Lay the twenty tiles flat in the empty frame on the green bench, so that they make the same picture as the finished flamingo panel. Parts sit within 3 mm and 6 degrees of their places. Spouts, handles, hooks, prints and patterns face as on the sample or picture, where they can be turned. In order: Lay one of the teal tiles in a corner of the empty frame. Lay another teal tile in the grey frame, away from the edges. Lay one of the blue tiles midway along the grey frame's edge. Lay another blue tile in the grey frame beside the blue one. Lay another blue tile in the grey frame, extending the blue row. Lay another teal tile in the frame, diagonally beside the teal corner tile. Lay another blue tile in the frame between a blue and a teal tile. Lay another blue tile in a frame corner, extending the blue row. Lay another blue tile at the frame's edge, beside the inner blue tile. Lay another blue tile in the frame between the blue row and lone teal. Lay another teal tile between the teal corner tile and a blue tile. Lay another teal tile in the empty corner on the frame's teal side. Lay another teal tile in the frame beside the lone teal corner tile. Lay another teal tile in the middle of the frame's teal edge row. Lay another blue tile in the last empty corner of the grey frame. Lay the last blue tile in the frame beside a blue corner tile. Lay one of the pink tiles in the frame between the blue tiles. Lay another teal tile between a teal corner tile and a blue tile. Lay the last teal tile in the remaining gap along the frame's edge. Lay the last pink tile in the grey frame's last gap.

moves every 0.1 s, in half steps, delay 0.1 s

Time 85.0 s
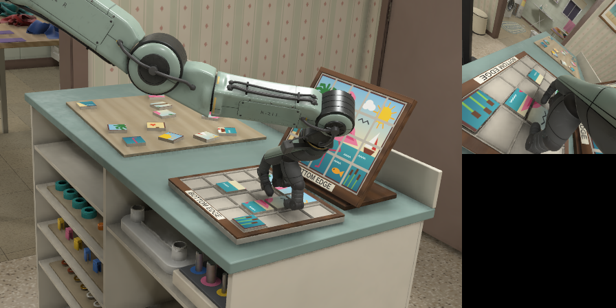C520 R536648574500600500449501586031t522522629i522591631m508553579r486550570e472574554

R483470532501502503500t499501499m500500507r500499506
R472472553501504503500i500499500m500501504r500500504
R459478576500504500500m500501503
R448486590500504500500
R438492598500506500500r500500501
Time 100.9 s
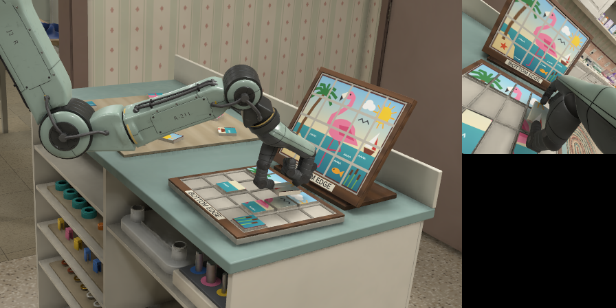C520 R540643571499600500590501543027t522525629i523588631m508554576r486551568e433608555

R515512460498488499500
R507508481
R501504494500498500500
R500502500
hold
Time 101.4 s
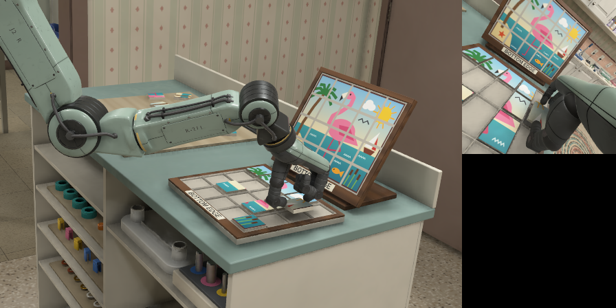C520 R543645563499600500587501550027t522525629i523588631m508554576r486551568e436606552

hold
R498508499499502497500
R498516499
R498518499
R500514500
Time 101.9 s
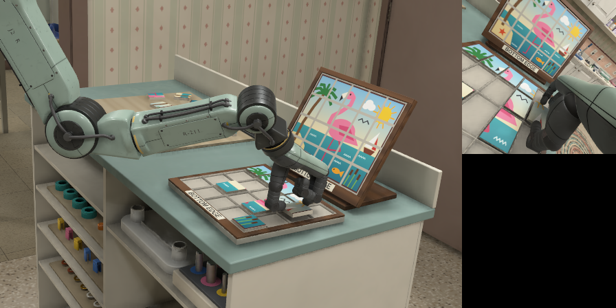C520 R543648563500600500587500549027t522525629i523588631m508554576r486551568e435607552

R500510500
R500506500
R500504500
hold
hold
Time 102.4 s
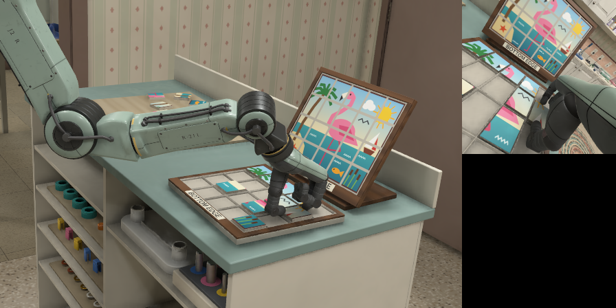C520 R543650563500600500587500549027t522525629i523588631m508554576r486551568e434607553

Rt500508498i501492498
Rt500503499i500497499
Rt500499500i500501500
hold
Rt500498500i500501500
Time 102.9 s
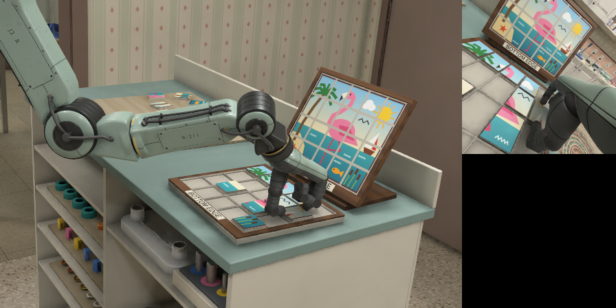C520 R543650563500600500587500549028t522524629i523588631m508554576r486551568e434607553

Rt500498500i500502500m500500501r500500501
Rm500499506r500498505
R500494500m500500507r500499506
R499488502m500500507r500499507
R499478502m500500507r500499506
R499472506i499500500r500499505
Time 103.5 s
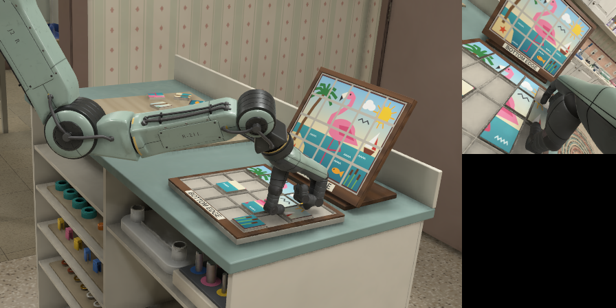C520 R542648563500600500587500549030t522522629i523590631m508553585r486550575e434607553

R490470524m500499504
R477472545
R463478571500498500500
R452484595500496500500
R446492608
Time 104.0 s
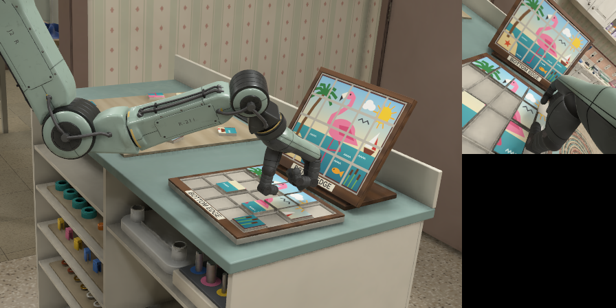C520 R536641576501600500587499550030t522522629i522590631m508552590r486549579e429610558

R445498614502496501500
R444500616
R443500617500496500500
R443500617500496500500
R442500614502496501500
